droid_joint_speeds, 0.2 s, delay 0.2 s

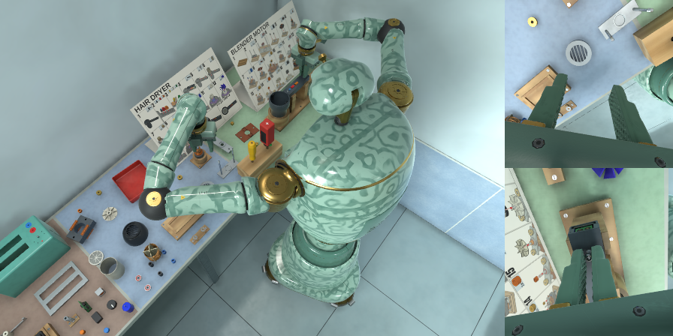R joints 103 54 -97 102 -121 103 -84, 495 -283 957, 0 0 -100, -99 -17 0, 8. L joints 109 64 -85 123 144 -123 62, 400 280 1047, 0 0 -100, -66 -75 0, 46. Torso joints 296. Base. Camera -239 529 2029, 41 -29 -86, -63 -78 -4

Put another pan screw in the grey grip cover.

[-0.01, 0.00, 0.00, 0.01, 0.00, -0.01, 0.01, 0.93, 0.00, 0.00, 0.00, 0.00, 0.00, 0.00, 0.00, 0.58, 0.000, 0.000, 0.000, 0.00]
